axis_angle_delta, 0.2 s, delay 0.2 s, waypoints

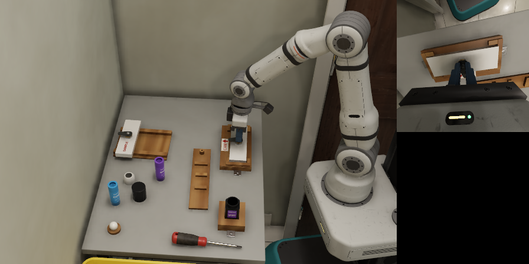R 377 -210 63, 1 -1 -100, 31 95 0, 11. Camera 695 1016 1262, -11 -72 -68, -99 14 0

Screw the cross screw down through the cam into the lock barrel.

position: 0.0 0.0 0.0; rotation: 0.01 0.01 1.00 2.0; gripper: 1.7
